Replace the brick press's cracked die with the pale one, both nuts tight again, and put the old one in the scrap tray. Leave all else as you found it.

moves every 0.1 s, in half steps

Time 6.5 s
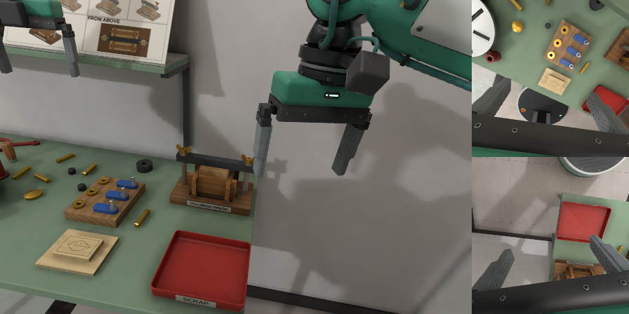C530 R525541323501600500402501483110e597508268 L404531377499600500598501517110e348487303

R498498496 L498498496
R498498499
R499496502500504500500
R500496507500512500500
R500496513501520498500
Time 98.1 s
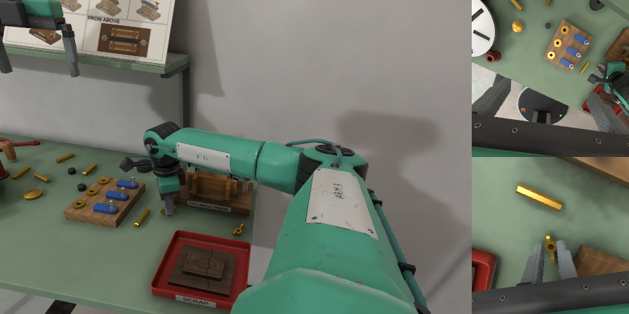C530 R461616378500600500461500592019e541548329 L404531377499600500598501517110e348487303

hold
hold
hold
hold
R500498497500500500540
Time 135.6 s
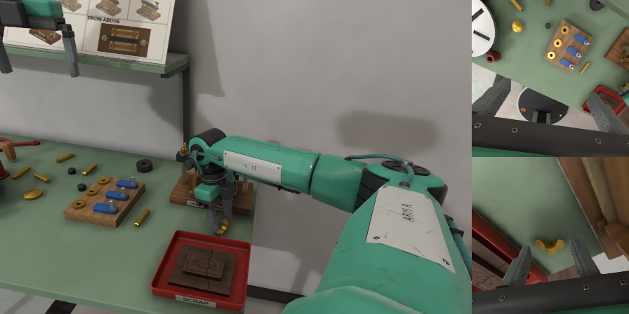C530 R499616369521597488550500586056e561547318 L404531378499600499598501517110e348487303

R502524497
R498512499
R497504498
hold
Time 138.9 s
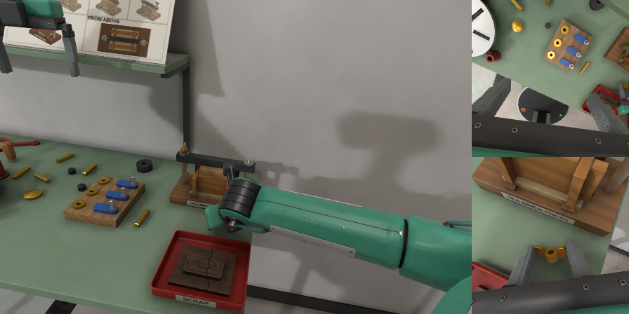C530 R498614371481578560592492539044e586550290 L404531377499600500598501517110e348487303

R497494500524512528500
R498504499516508519500e508506483
R497512498510504510500
R498512499
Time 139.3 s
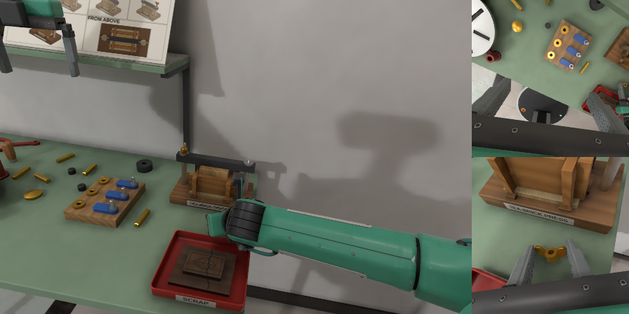C530 R498616371475568569594500534044e589552286 L404531377499600500598501517110e348487303

R500510497
hold
hold
hold
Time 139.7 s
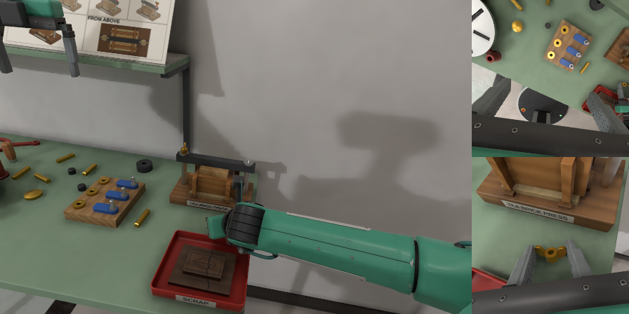C530 R498617371475568569594500534044e588553285 L404531377499600500598501517110e348487303

R498498499500500500512
hold
hold
hold
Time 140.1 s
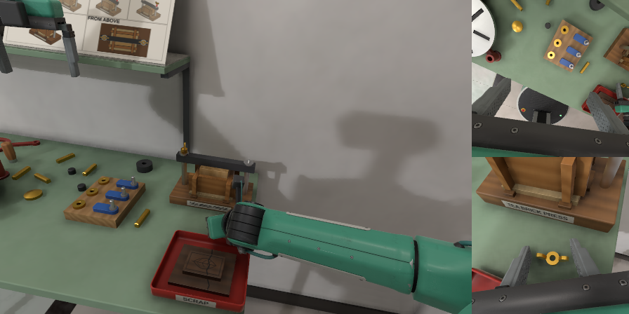C530 R498617371475568569594500534056e588553285 L404531377499600500598501517110e348487303

R500488497
R500468497
R500462497498498496500
R500474497494492488500
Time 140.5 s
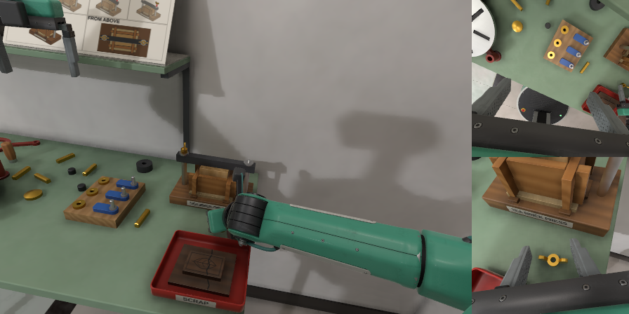C530 R498612371476569568594498535056e589551285 L404531377499600500598501517110e348487303

R498488499489480477500
R500498497485468464500
R499502494479458457500
R498502493475452457500e477480545
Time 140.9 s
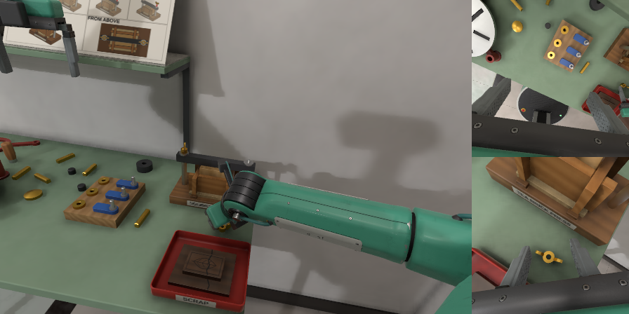C530 R498612371481583553578481559056e587547290 L404531377499600500598501517110e348487303

R499502494474450458500
R500502493474446461500
R499500492472444464500
R500498493469442467500
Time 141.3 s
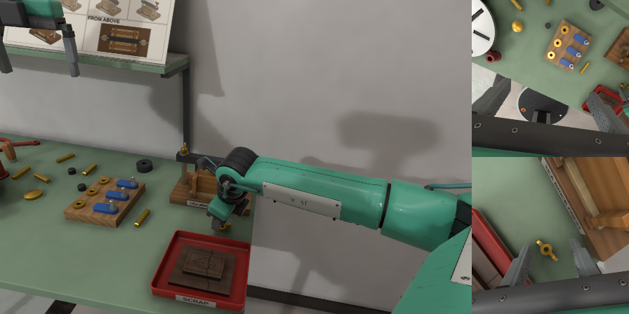C530 R499612370489595529542478588056e582544299 L404531377499600500598501517110e348487303

R500498493469442472500
R500500493468442476500
R500498493470448483484e465488541
R499496494476458489500
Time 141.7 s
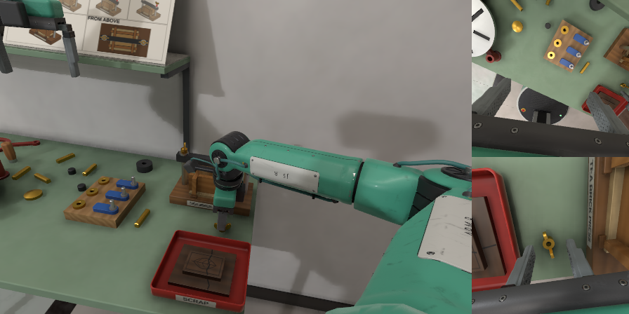C530 R499613369498600505501495600039e575542308 L404531377499600499598501517110e348487303

R499496494485472494500
R498498496494488495500
hold
hold
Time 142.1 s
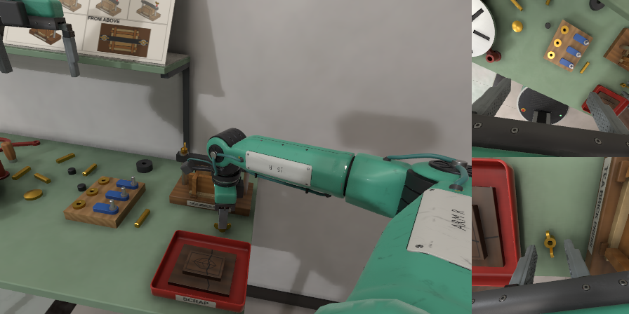C530 R499613368500600500492500600040e572541311 L404531377499600500598501517110e348487303

hold
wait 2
R502508497
R505520496
R502528497
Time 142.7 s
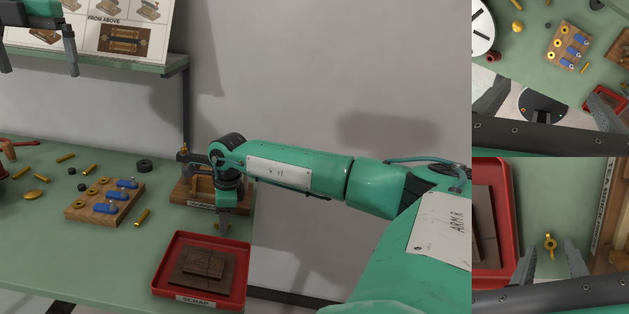C530 R500616368500600500492500600040e572542310 L404531377499600500598501517110e348487303

R500528497
R500520497
R501510498
hold
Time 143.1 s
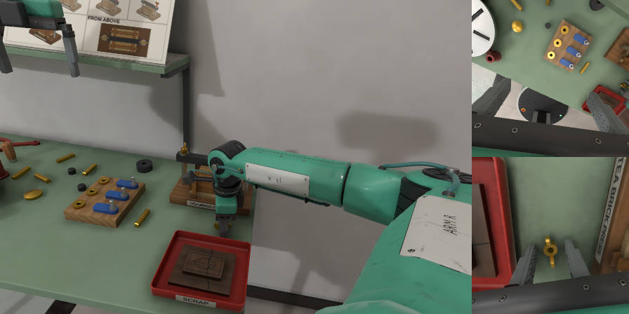C530 R500620368500600500492500600040e572544310 L404531377499600499598501517110e348487303

hold
R498498499500500500460
hold
hold
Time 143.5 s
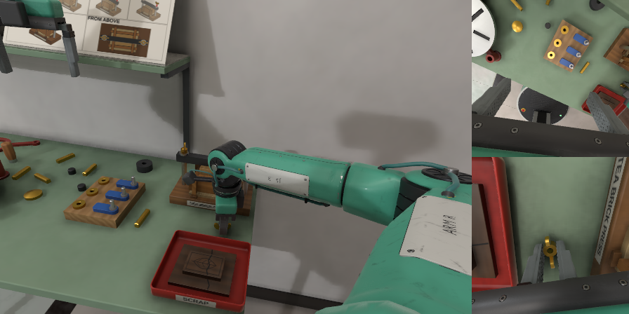C530 R500620368500600500492500600018e572544310 L404531377499600500598501517110e348487303

hold
R498496496
R498490496
R498486499
R498482499
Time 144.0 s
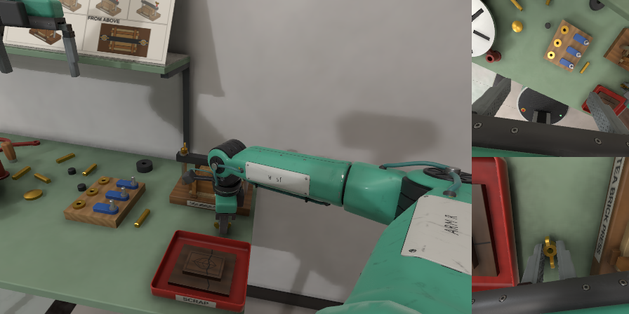C530 R500619368500600500492500600018e572544310 L404531377499600500598501517110e348487303

R500480497
R500486497
hold
hold
hold
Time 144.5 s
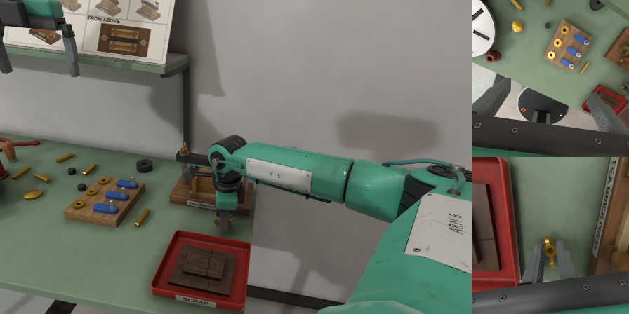C530 R500617368500600500492500600018e572543310 L404531377499600500598501517110e348487303

hold
R498472499500506500500
R501444506500512500500
R509422522500526500500
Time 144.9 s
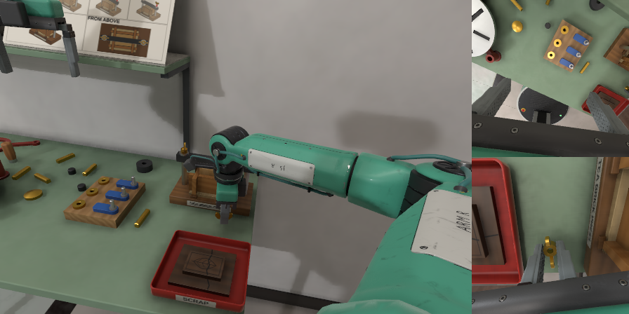C530 R500609369500600500498500600018e573541310 L404531377499600499598501517110e348487303

R517410538500540500500
R525406551500548500500
R529408559503550500500
R531412563501550498500e478468523
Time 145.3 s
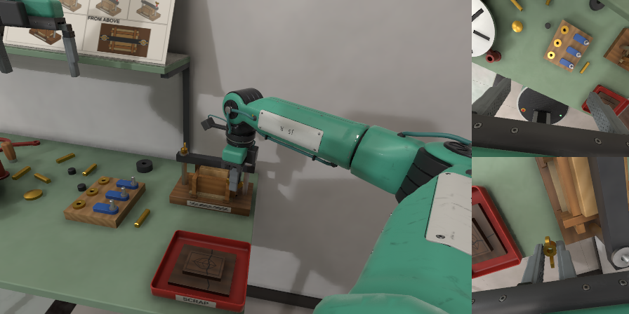C530 R506590381500600500533500594018e572535312 L404531377499600500598501517110e348487303

R531416565501548498500e473466527
R532432571500546500500e470470527
R532454571503542500500e463484530
R525486553501532498500e471496523
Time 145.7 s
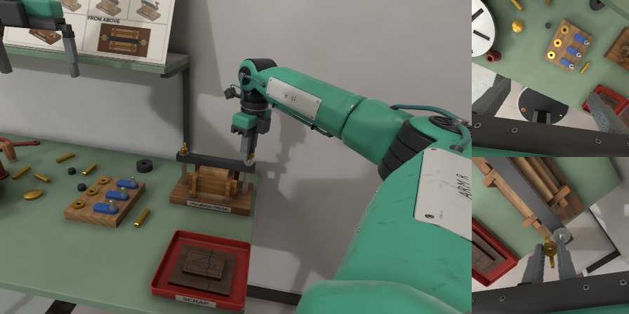C530 R513578397500600500562500578018e566529317 L404530378499600500598501517110e348487303

R515512531501520498500e479506515
R506516512
hold
hold
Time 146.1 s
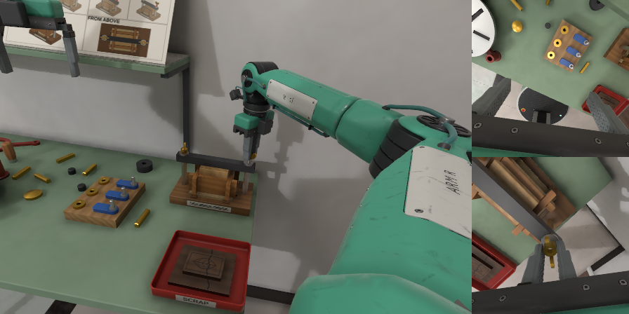C530 R514581399500600500567500575018e564530319 L404531377499600500598501517110e348487303

hold
R498502496
R499508494
R501510496
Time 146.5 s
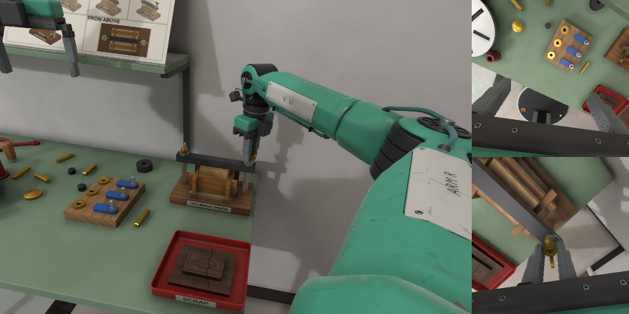C530 R514582399500600500566500575018e564530318 L404531377499600499598501517110e348487303

R500510497500508500500
R498506496500546500500
R498502496502586501500
R498500496502606501500
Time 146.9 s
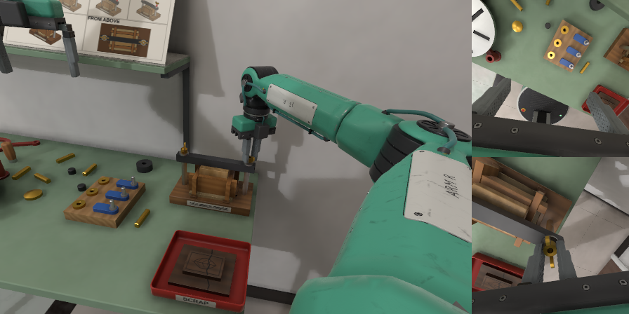C530 R514583399500600500591500541018e564531318 L404531377499600499598501517110e348487303

R498500496500612500500
R498500496500612500500
R500500497500612500500e494500505
R500500497500612500500
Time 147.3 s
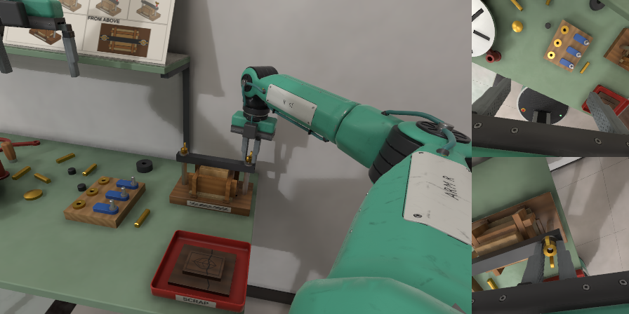C530 R514583399499600500592501460018e564532318 L404531377499600500598501517110e348487303

R501500496501602498500
R501492496501564498500
R501486496500524500500
R501484496
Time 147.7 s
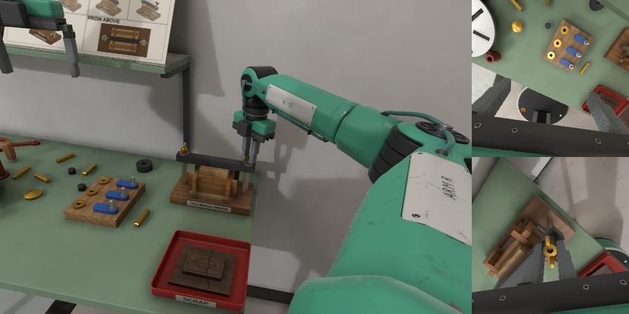C530 R514583399499600500570500428018e564532318 L404531378499600499598501517110e348487303

hold
hold
R501484496501500498537
hold
hold
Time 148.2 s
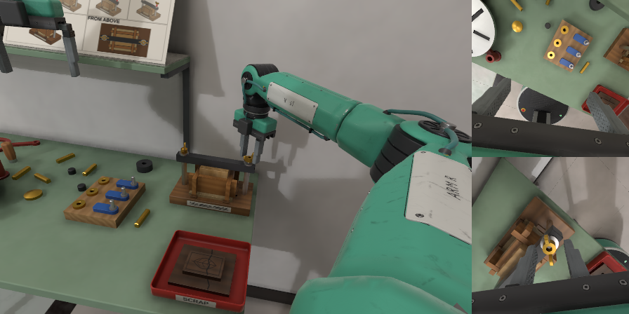C530 R514581399500600501570501428050e565531318 L404530377499600500598501517110e348487303

R498500499498500499500
R494498505
R486492512
R472488504500496500500
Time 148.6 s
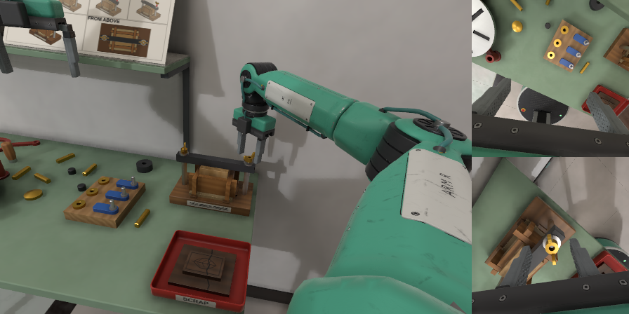C530 R513581400500600500570500428055e562531320 L404531378499600499598501517110e348487303

R456492489500492500500
R450496490500488500500
R455496507500486500500
R471498526500484500500
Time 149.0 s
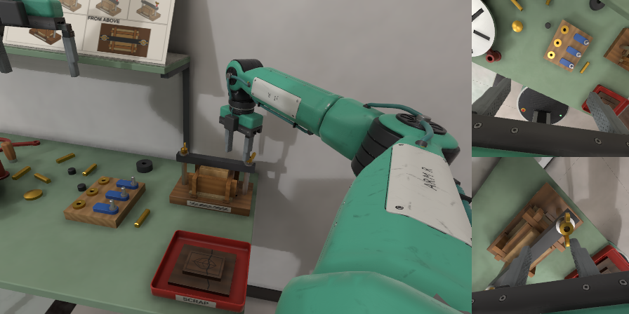C530 R504580400500600500575499434055e558531323 L404530377499600500598501517110e348487303

R490498540502484501500
R512498541502486501500
R532496534502486501500
R544496515501486498500
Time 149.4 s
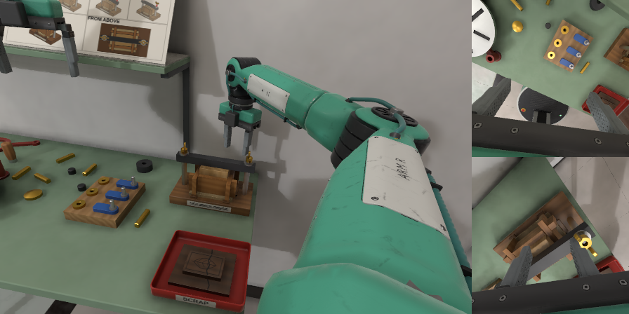C530 R506580408500600500582500443055e552530326 L404531377499600500598501517110e348487303

R542498491501486498500
R528498466501486498500
R514498448500486500500
R493498442500484500500
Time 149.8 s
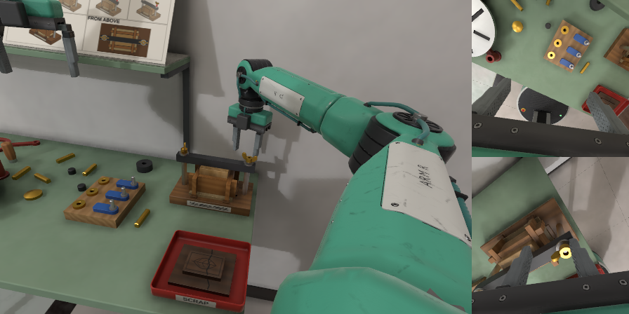C530 R512580404500600500587500451055e560531322 L404531378499600499598501517110e348487303

R469498447500484500500
R455498467498486499500
R450498493498486499500
R458498516500486500500
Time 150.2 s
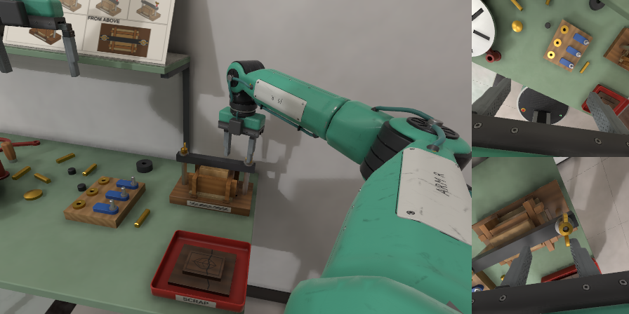C530 R505580397501600500592500462055e560531321 L404530377499600500598501517110e348487303

R475498534500486500500
R498498543500486500500
R518498543502486501500
R534496528502486501500
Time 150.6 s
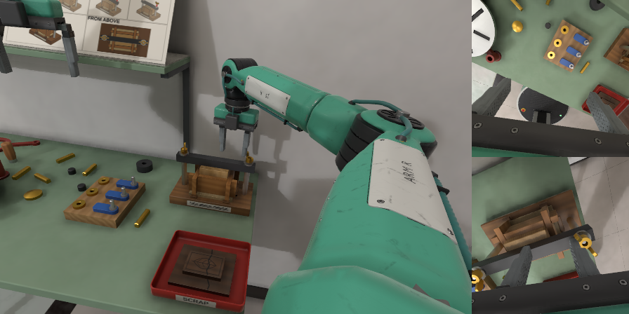C530 R503581405500600500596500471055e554531325 L404531377499600500598501517110e348487303

R542496504500484500500
R538498479500486500500
R528498456501486498500e542494474
R510498443501486498500e540496473 Le505504504
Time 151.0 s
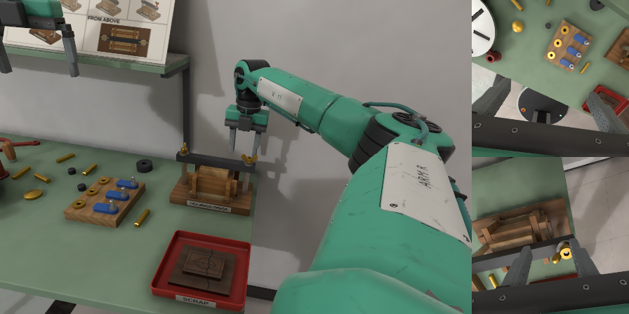C530 R510581403500600500598500482055e560530322 L404531377499600500598501517110e348488303

R488498439500486500500
R467498453500486500500
R455498477498486499500
R455498504497486500500
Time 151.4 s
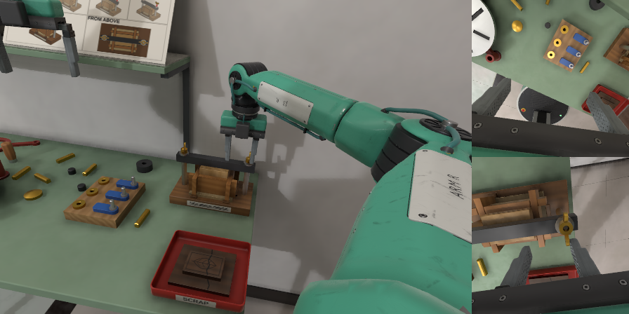C530 R506581394500600501600500492055e563531319 L404530377499600500598501517110e348487303

R464498528499486502500
R482498541500484500500
R502496544500484500500
R521496535500486500500
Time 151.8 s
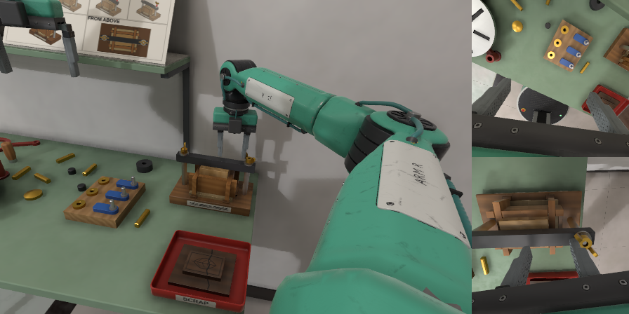C530 R502581401500600500600500504055e556530324 L404531377499600500598501517110e348487303

R537496517502486501500
R542498491503486500500
R541498465501486498500
R525498449500486500500
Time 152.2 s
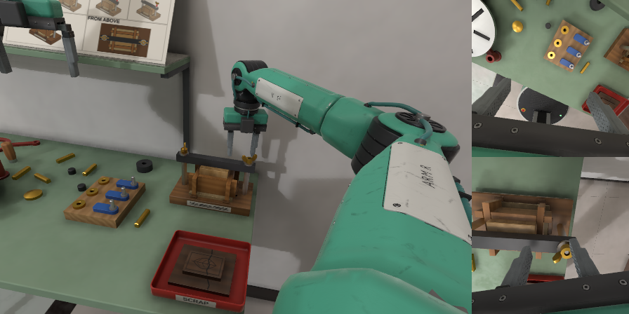C530 R509581401500600500599500514053e560530321 L404531377499600499598501517110e348487303

R510500440500486500500
R497502443498486496500
R483510450494488495500
R464502481497488500500
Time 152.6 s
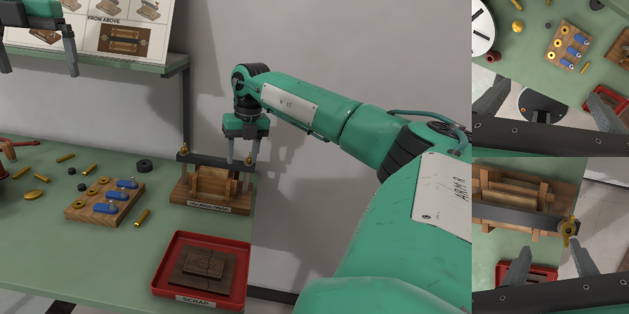C530 R508581392500600501597500525055e566531317 L404530377499600500598501517110e348487303

R455500514497488500500
R464498535498486499500
R483498547500486500500
R496498539502488501500
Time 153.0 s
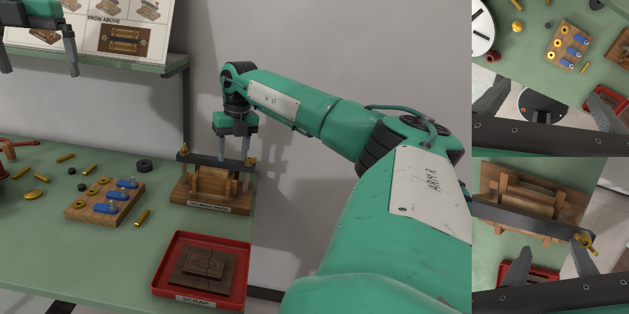C530 R502581397500600500594500535055e559531322 L404531377499600499598501517110e348487303

R501498518
hold
hold
hold
